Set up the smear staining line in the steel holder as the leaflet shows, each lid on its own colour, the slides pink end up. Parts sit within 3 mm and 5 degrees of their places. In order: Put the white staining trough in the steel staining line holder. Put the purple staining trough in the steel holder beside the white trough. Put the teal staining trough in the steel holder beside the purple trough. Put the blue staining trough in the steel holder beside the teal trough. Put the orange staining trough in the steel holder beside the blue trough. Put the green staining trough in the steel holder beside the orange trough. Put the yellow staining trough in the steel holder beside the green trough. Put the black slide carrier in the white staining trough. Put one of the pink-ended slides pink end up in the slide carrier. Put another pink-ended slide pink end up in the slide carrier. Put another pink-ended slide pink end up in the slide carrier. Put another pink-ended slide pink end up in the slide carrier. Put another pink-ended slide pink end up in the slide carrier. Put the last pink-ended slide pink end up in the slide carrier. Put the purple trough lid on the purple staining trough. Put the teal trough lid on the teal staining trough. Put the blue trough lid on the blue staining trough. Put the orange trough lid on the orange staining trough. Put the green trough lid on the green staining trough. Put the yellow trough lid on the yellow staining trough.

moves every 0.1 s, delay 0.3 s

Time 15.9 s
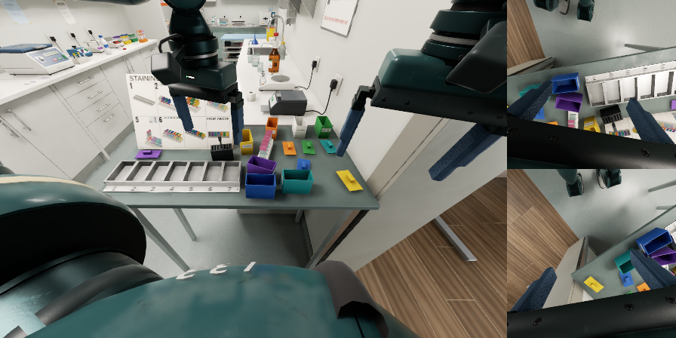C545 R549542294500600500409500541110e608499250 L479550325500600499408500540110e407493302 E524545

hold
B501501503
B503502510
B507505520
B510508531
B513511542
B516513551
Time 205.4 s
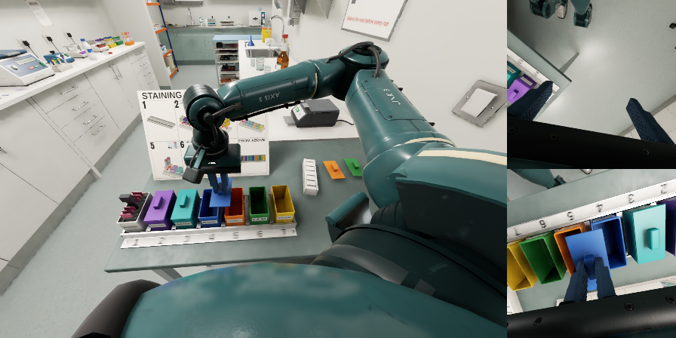C545 R479587317501600500400501496013e548525342 L410551249501600500418500443110e388498178 E466545

hold
hold
R500500500
hold
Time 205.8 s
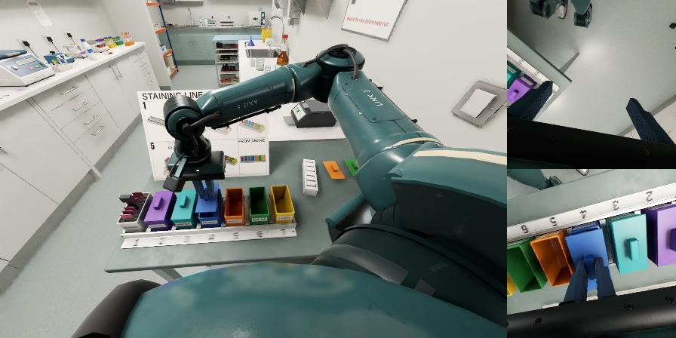C545 R471591316500600500400500494013e541526342 L410551249501600500418500443110e388498178 E466545

R500504500500499499500
R500509499500499498500
R500511499
R500511500
R501510501
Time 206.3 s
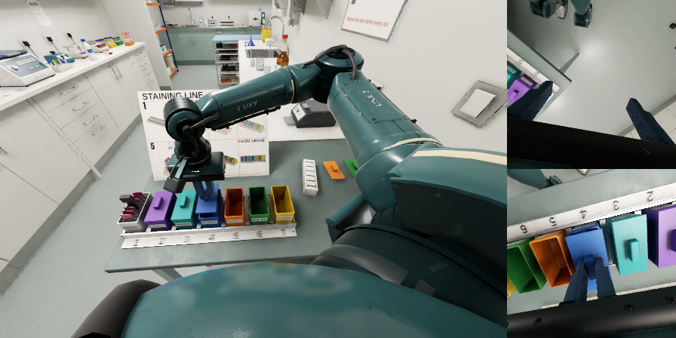C545 R471592316501600500400501494013e540527342 L410551249501600500418500443110e388498178 E466545

R501509500
R500505500
hold
R500501500
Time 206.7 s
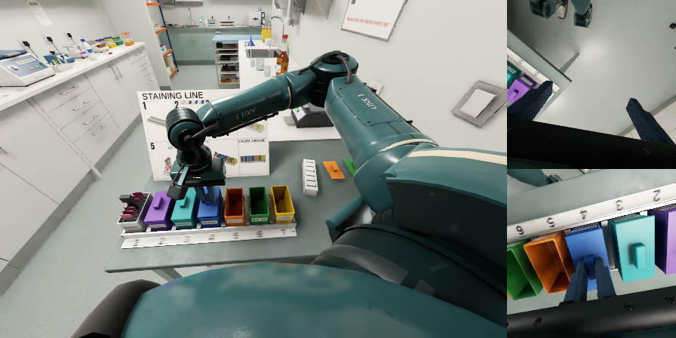C545 R471597316502600500400502494013e539529342 L410551249501600500418500443110e388498178 E466545

hold
R500501500500500500519
hold
hold
hold
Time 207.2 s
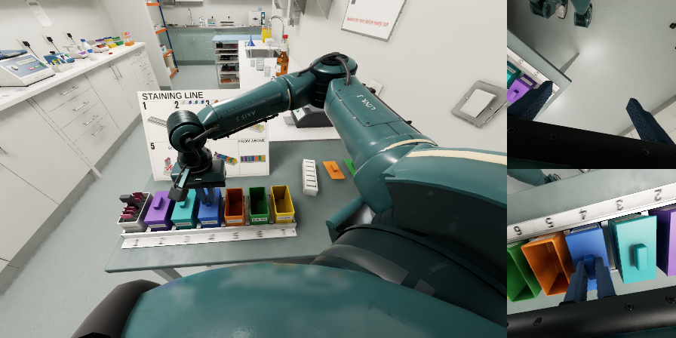C545 R471597316501600500400501494013e539529342 L410551249501600500418500443110e388498178 E466545

R500497500
R500486500
R503474501
R515469506
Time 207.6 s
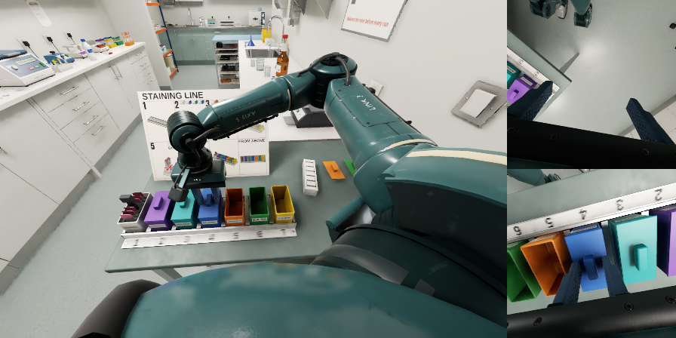C545 R471597316501600500400501494032e539530342 L410551249501600500418500443110e388498178 E466545

R529472513
R541484519
R547498522
R548506523e554506490
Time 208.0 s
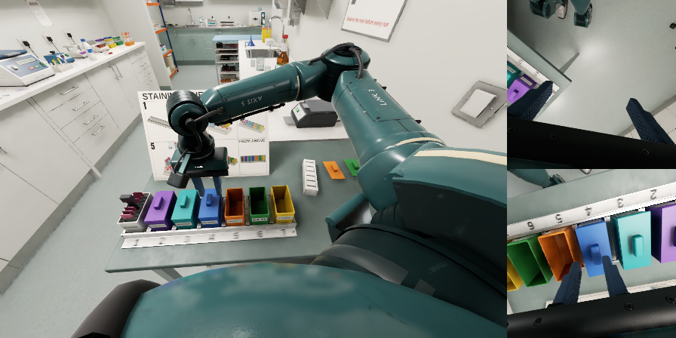C545 R475587318501600500400501494032e543526342 L410551249501600500418501443110e388498178 E466545

R548508522
R548508522500499500500
R550508523
R550508523
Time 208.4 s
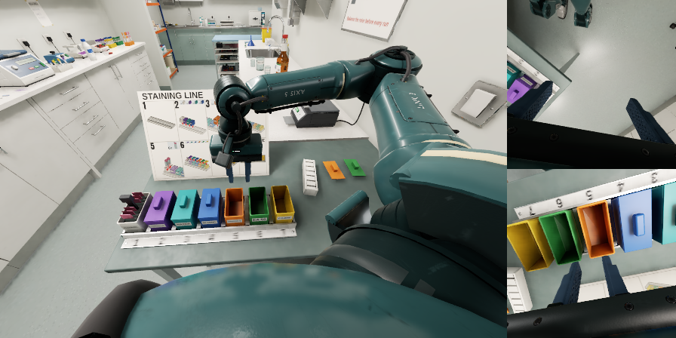C545 R494586327501600500400501494032e565527339 L410551249501600500418500443110e388498178 E466545

R549508523
R548508522
R549508523
R549507523501500500500
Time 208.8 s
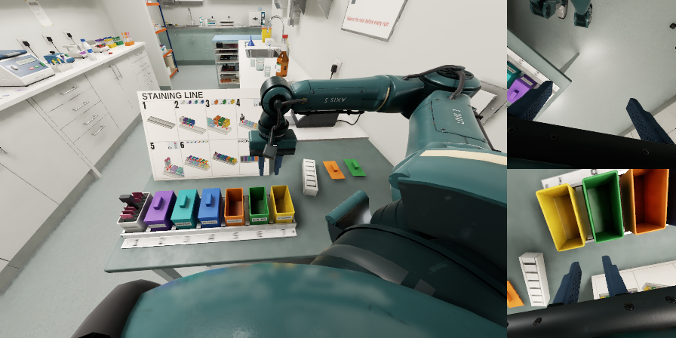C545 R515589336501600500400501493032e587532330 L410551249501600500418501443110e388498178 E466545

R550507523
R549508522
R548508522
R549508523
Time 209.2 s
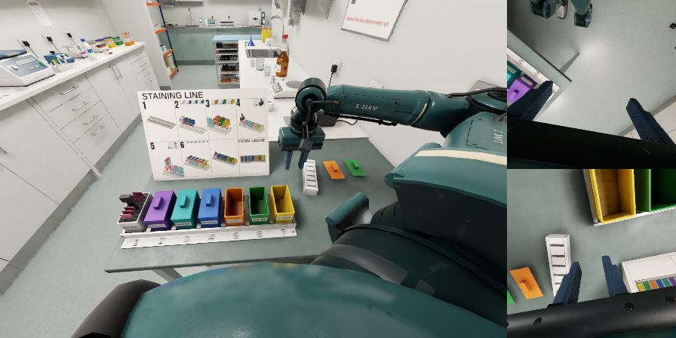C545 R536593345500600500400500493032e602538317 L410551249501600500418501443110e388498178 E466545

R549508523
R548508522e509506482
R545508521e507507486
R538509518
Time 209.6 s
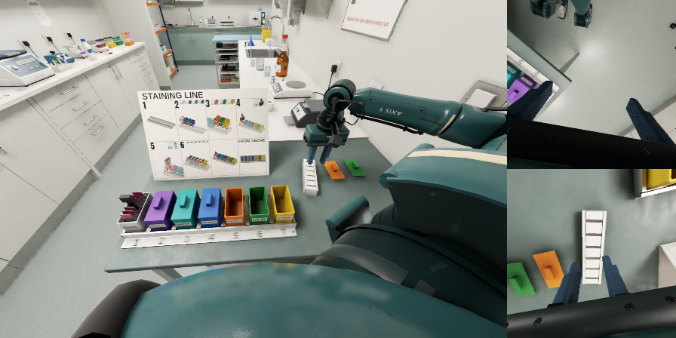C545 R556596354500600500400500493032e611541306 L410551249501600500418500443110e388498178 E466545

R531511514
R521512509
R512512506
R505508503
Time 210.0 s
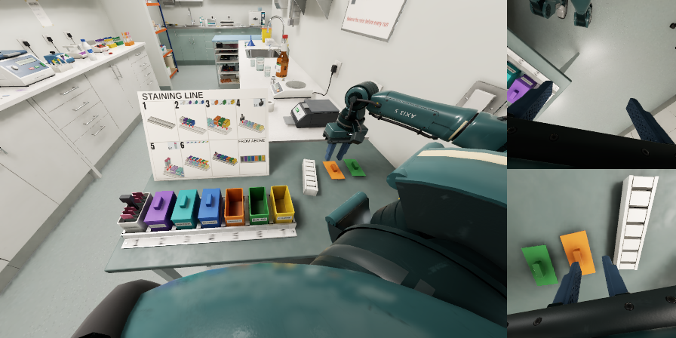C545 R573600361500600499400500493032e614543300 L410551249501600500418500443110e388498178 E466545

hold
hold
hold
hold
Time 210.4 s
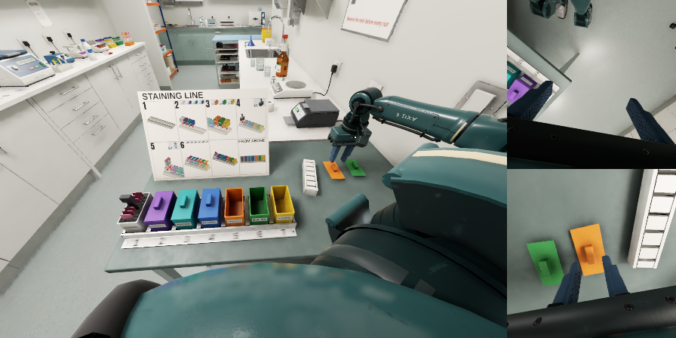C545 R578604363500600499400500493032e614543299 L410551249501600500418500443110e388498178 E466545

R501507500
R501514500501501501500
R501519499
R501519499
R501517500
R500514500
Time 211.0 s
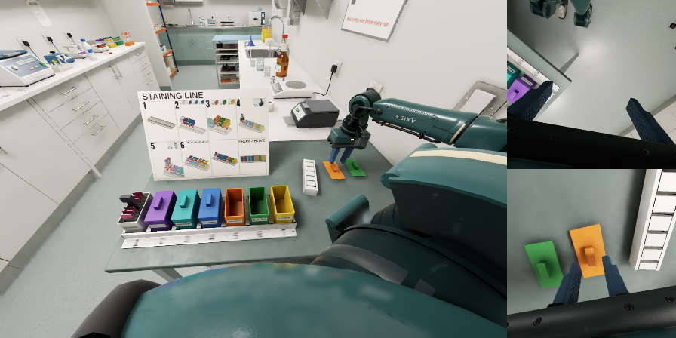C545 R578607363500600500400500493032e614543299 L410551249501600500418500443110e388498178 E466545

R500508500
hold
hold
hold
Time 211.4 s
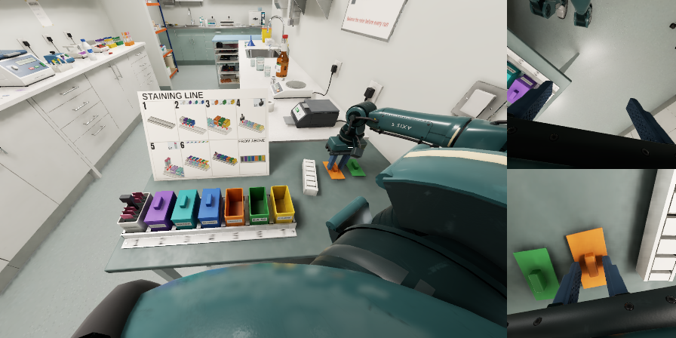C545 R579614363500600500400500493032e614542299 L410551249501600500418500443110e388498178 E466545

R500500500500500500477
hold
hold
hold
hold
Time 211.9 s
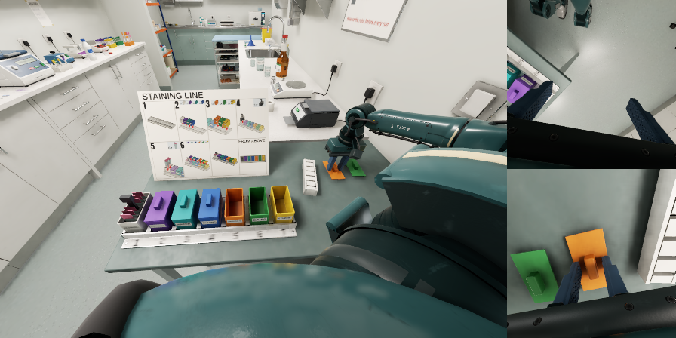C545 R579614363500600500400500493027e614542300 L410551249501600500418500443110e388498178 E466545

hold
R500492500
R500479500
R495467498
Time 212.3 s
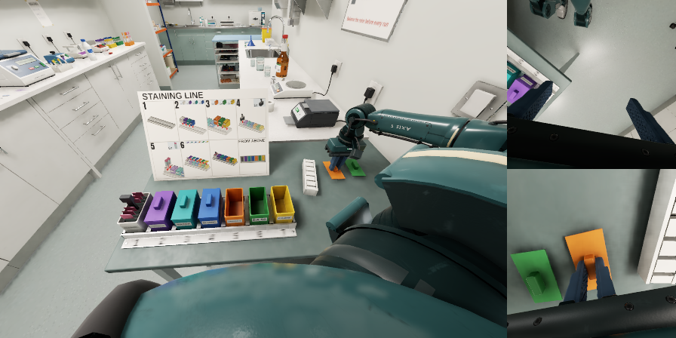C545 R579614363500600500400500493013e614542300 L410551249501600500418500443110e388498178 E466545

R487459494e501503497
R475462487e500503500
R464474481499500500500e497501506
R456486477
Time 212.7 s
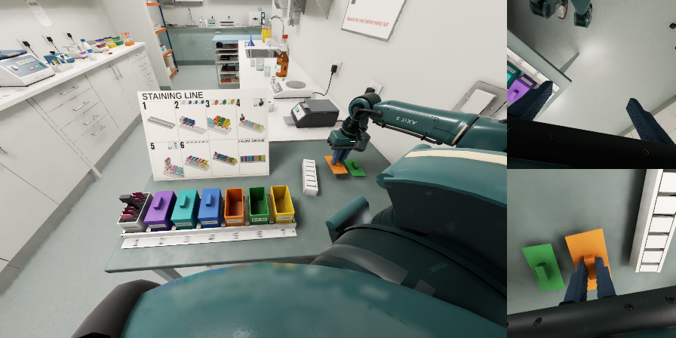C545 R577605363500600501400500493013e615542298 L410551249501600500418500443110e388498178 E466545

R452492476
R451494475
R451495475
R452495475
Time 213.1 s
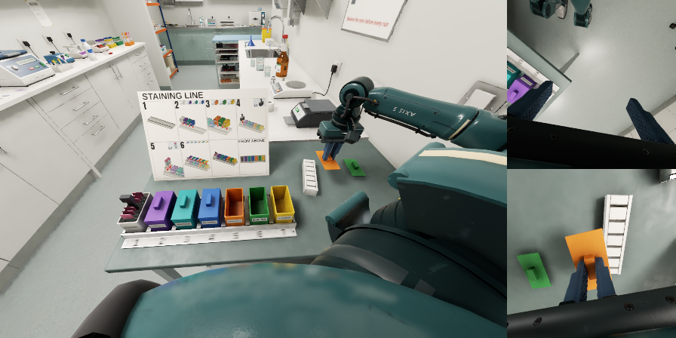C545 R562595355500600500400500494013e614543300 L410551249501600500418500443110e388498178 E466545

R452495475
R452494475499501501500
R452494475
R452494475e467486532
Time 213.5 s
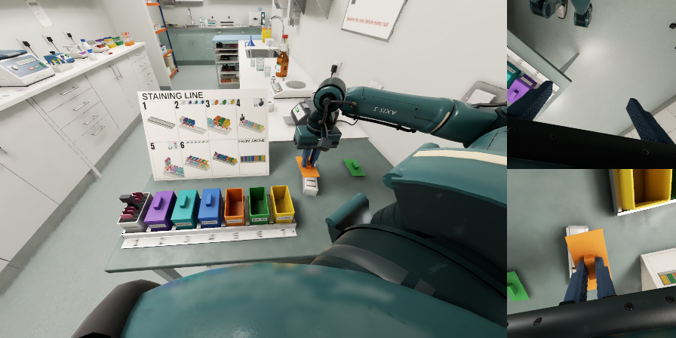C545 R542592345500600501400500494013e609540309 L410551249501600500418500443110e388498178 E466545

R452494475e464484532
R452494475e459484531
R452495474499500500500
R453495476
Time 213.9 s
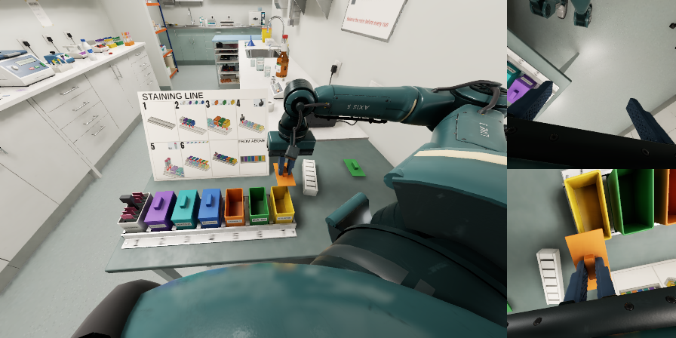C545 R522590335500600500400500495013e598536322 L410551249501600500418500443110e388498178 E466545

R455495477
R459497479
R465500481
R474505486
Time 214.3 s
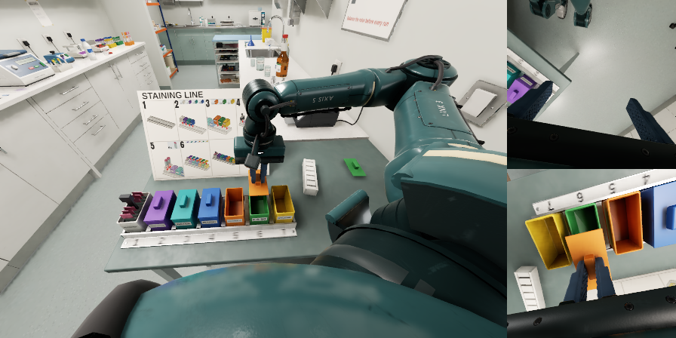C545 R502587325500600500400500495013e578529335 L410551249501600500418500443110e388498178 E466545

R485510492e480499504
R493510497
hold
R500502500
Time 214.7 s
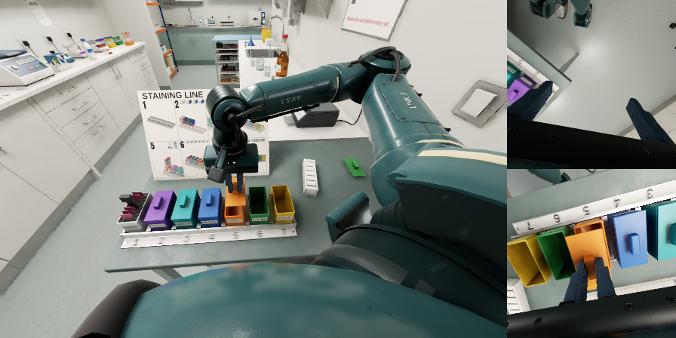C545 R489588318500600500400500495013e561527340 L410551249501600500418500443110e388498178 E466545

hold
hold
R501504499500499499500
R501508498500499498500
R501511498
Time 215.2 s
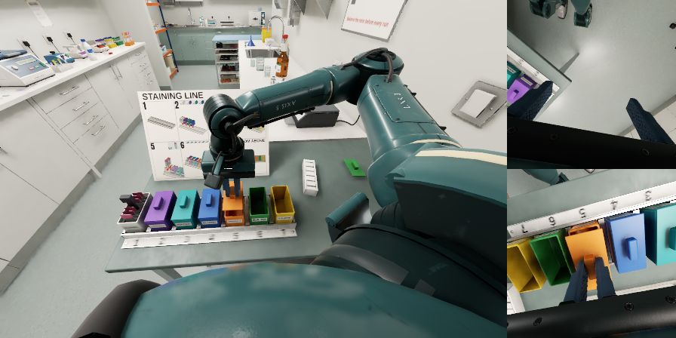C545 R488591318500600500400500495013e558528341 L410551249501600500418500443110e388498178 E466545

R500511500
R500511500
R500510500
R500506500
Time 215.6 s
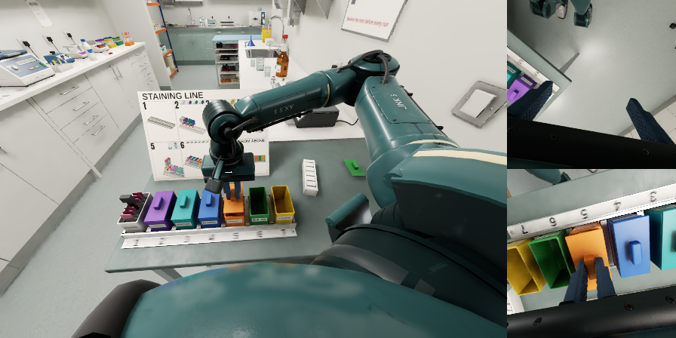C545 R488594317501600500400501494013e557529341 L410551249501600500418500443110e388498178 E466545

R500502500
hold
hold
R500500500500500500500
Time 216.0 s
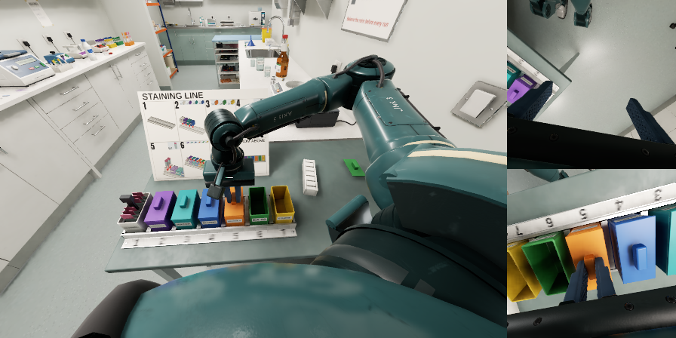C545 R488597317501600500400501494013e557531342 L410551249501600500418500443110e388498178 E466545

hold
hold
hold
R500500500500500500519
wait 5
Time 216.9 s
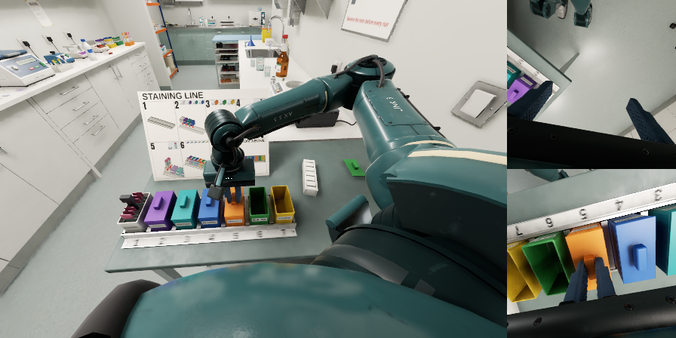C545 R488597317501600501400501494013e557530341 L410551249501600500418500443110e388498178 E466545

hold
hold
R500495500
R500482500499500499500
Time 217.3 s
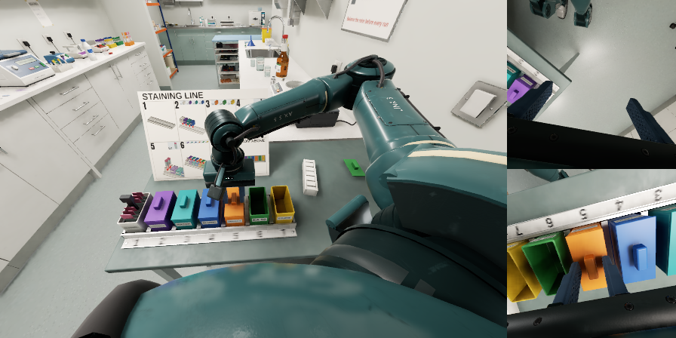C545 R488597317501600501400501494032e557530341 L410551249501600500418500443110e388498178 E466545

R506472503
R521470510
R536477516
R546490521500501500500
R550502522500501500500
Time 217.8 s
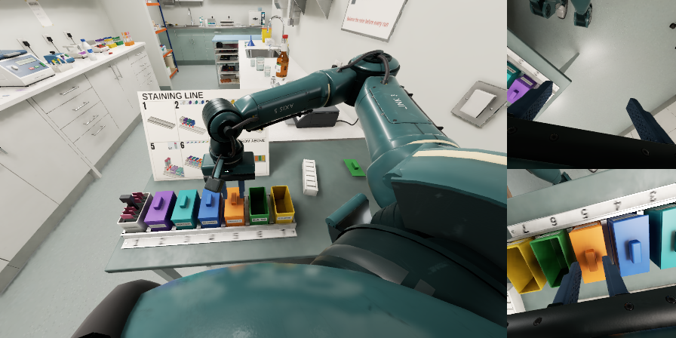C545 R489591318502600500400502494032e558528341 L410551249501600500418500443110e388498178 E466545

R551507523500501500500
R551508524
R552508524500501500500
R551507524
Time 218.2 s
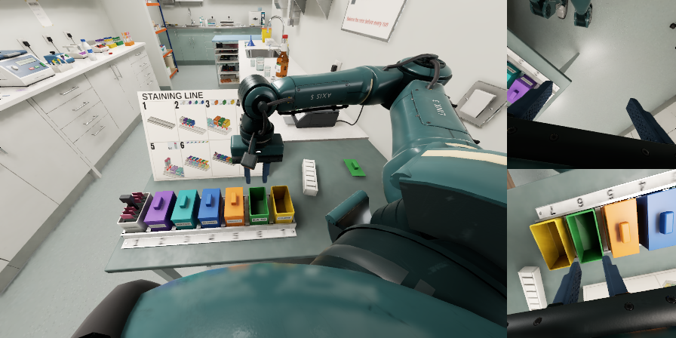C545 R506586325501600500400501495032e579530334 L410551249501600500418501443110e388498178 E466545

R551507524501501499500
R551508524501501499500
R551508523
R551507524500501500500e520512467
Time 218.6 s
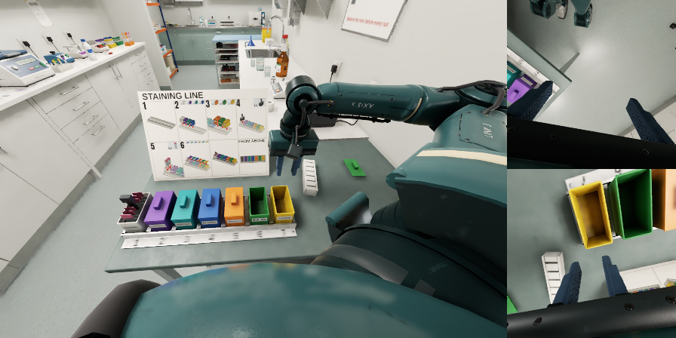C545 R528589335500600499400500496032e600537319 L410551249501600500418501443110e388498178 E466545

R551507523
R551508524501501499500
R551508524501501499500
R551507524e507506483
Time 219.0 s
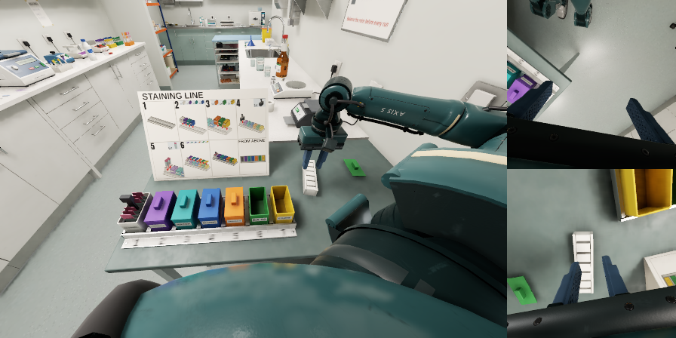C545 R549592344501600499400501497032e611541305 L410551249501600500418500443110e388498178 E466545

R551507523500501500500e505506487
R550508523e503502492
R548508522501501499500e501501497
R545508521501501499500e500501500
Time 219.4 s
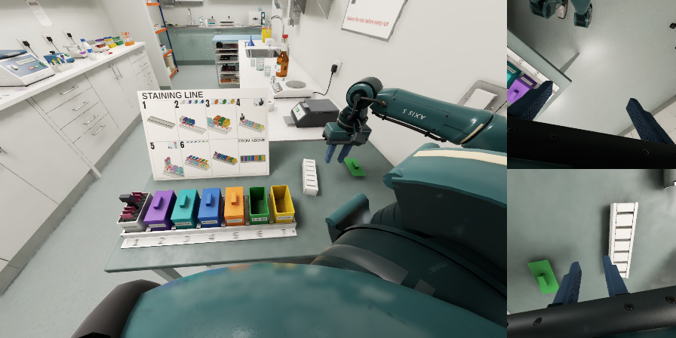C545 R570595353501600499400501498032e616544295 L410551249501600500418500443110e388498178 E466545

R539509518
R530511514
R519512510
R510511506500501500500
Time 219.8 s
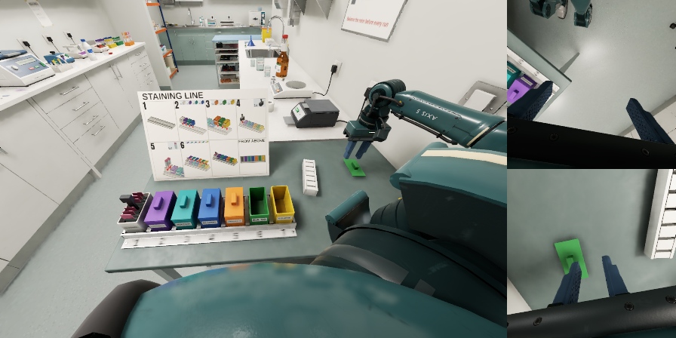C545 R590598362500600499400500500032e617545293 L410551249501600500418500443110e388498178 E466545

R504506503
hold
hold
hold
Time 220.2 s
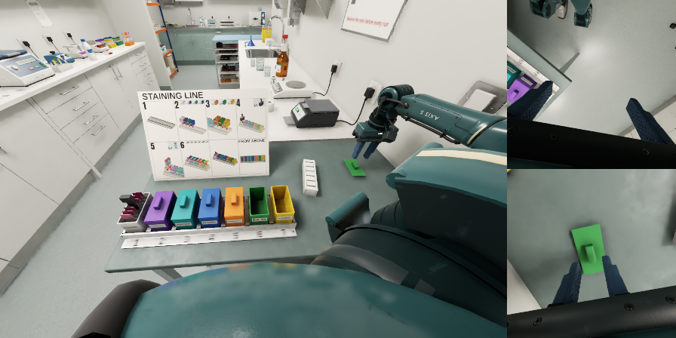C545 R600603367500600499400500500032e616544294 L410551249501600500418500443110e388498178 E466545

hold
R499500500
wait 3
R500508500
R500516499501501500500
R500520499
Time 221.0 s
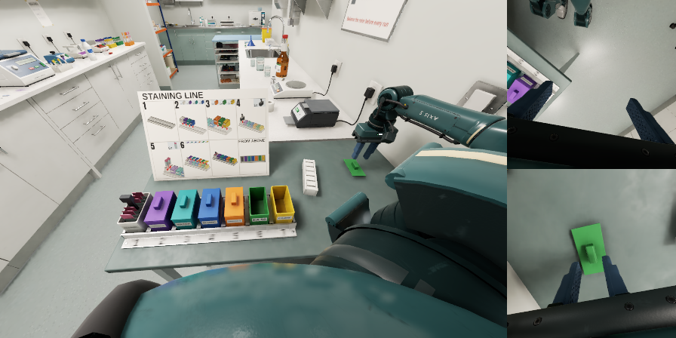C545 R600603367500600499400500501032e616544295 L410551249501600500418500443110e388498178 E466545

R500520499
R500518500
R501514500
R501508500
